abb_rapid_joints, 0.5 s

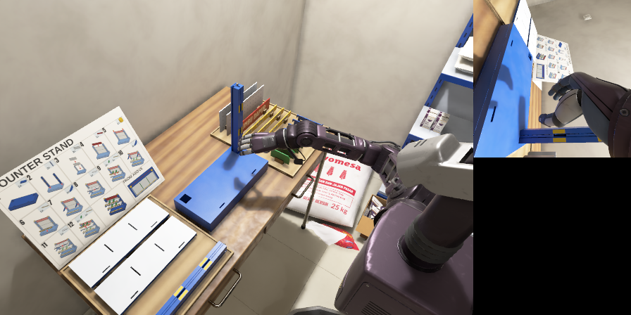R joints 25 59 -22 112 63 -40 -39, 550 -238 148, 67 -9 -74, 43 85 29, 39, tips 12 13 105, 18 65 105, 3 65 105, -11 66 102, -23 67 92. Torso joints 571. Base. Camera 137 368 873, 42 -55 -72, -79 -61 0
MoveAbsJ [25.3,58.8,-22.3,111.7,62.8,-39.9,-39.1], vmax, fine, tool0;
g_MoveTo 38.9;
Set_thumb [12.4,13.4,104.7];
Set_index [17.9,65.2,105.3];
Set_middle [3.0,64.6,104.8];
Set_ring [-11.1,65.8,102.4];
Set_little [-23.4,67.2,91.6];
Set_torso [571.2];
Set_base [0.0,0.0,0.0];

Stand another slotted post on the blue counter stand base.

MoveAbsJ [26.2,53.1,-21.8,119.6,50.8,-50.4,-21.3], vmax, fine, tool0;
g_MoveTo 37.9;
Set_thumb [12.4,14.4,104.7];
Set_index [17.9,64.2,105.3];
Set_middle [3.0,64.6,104.7];
Set_ring [-10.0,64.8,102.4];
Set_little [-23.4,66.2,91.6];
